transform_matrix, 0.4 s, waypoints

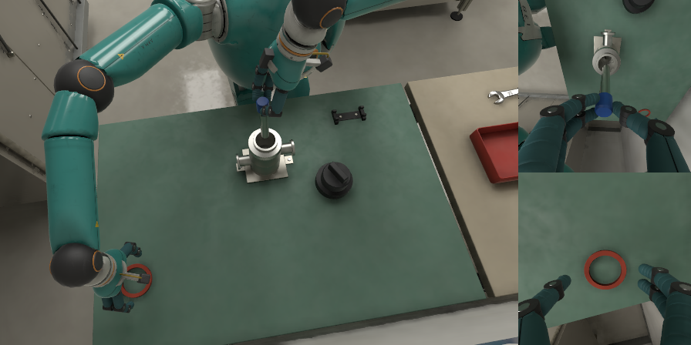R 491 -601 51, 0 0 -100, 86 -52 0, 93, tips 0 -56 145, 12 55 147, -12 55 146. L 339 -205 288, -10 -30 -95, 96 -27 -1, 15, tips 0 17 145, 12 -14 146, -12 -15 146. Base. Camera 680 -364 833, -36 15 -92, 41 91 -1
right matrix: 0.517 0.856 0.001 0.491 0.856 -0.517 0.004 -0.601 0.004 -0.001 -1.000 0.051; gripper: 0.093; thumb: 0.000 -0.056 0.145; index: 0.012 0.055 0.147; middle: -0.012 0.055 0.146
left matrix: 0.254 0.963 -0.096 0.339 0.916 -0.271 -0.296 -0.205 -0.311 -0.012 -0.950 0.288; gripper: 0.015; thumb: 0.000 0.017 0.145; index: 0.012 -0.014 0.146; middle: -0.012 -0.015 0.146
base: 0.000 0.000 0.000

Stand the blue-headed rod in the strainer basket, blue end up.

right matrix: 0.517 0.856 0.001 0.490 0.856 -0.517 0.004 -0.601 0.004 -0.001 -1.000 0.051; gripper: 0.094; thumb: 0.000 -0.055 0.145
left matrix: 0.245 0.962 -0.122 0.343 0.903 -0.272 -0.333 -0.199 -0.354 -0.028 -0.935 0.212; gripper: 0.000; thumb: 0.000 -0.006 0.133; index: 0.012 0.003 0.139; middle: -0.012 0.004 0.137
